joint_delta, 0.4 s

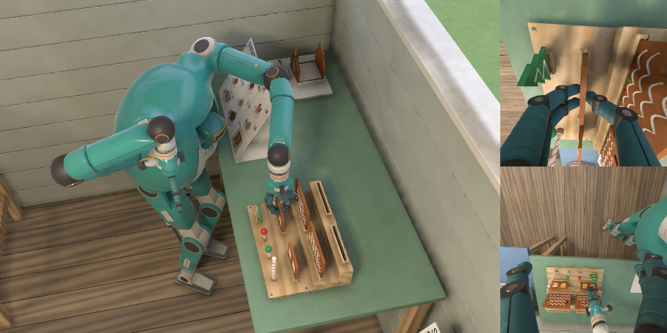R joints 81 134 -30 120 -42 111 82, 202 -398 1218, 0 0 -100, -59 81 0, 126, tips 0 -84 140, 12 83 141, -12 83 141. L joints 117 10 -91 66 -75 67 108, 464 -185 939, 9 -15 -98, 86 51 0, 5, tips 0 10 147, 12 -12 147, -12 -12 147. Torso joints 463. Base. Camera 752 -1208 2422, -23 60 -76, 94 33 -3

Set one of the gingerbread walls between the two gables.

Rt500500500i500500500m500500500 L506503504501504506499495t500474484i500520490m500519490 B500500500
